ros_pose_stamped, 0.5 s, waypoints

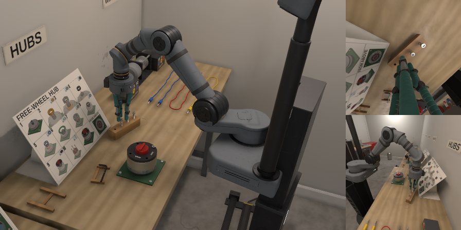R 611 47 88, 0 -1 -100, -14 -99 1, 24. Base. Camera -206 1168 1013, 38 -75 -55, -87 -49 7
pose: {position: {x: 0.6111, y: 0.0466, z: 0.0879}, orientation: {x: 0.997, y: -0.072, z: 0.001, w: 0.003}}
gripper: {position: 0.0239}
base: {forward: 0.0000, left: 0.0000, turn_left: 0.000}

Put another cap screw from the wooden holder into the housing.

pose: {position: {x: 0.6107, y: 0.0461, z: 0.0805}, orientation: {x: 0.997, y: -0.073, z: 0.002, w: 0.003}}
gripper: {position: 0.0069}
base: {forward: -0.0001, left: 0.0005, turn_left: 0.000}
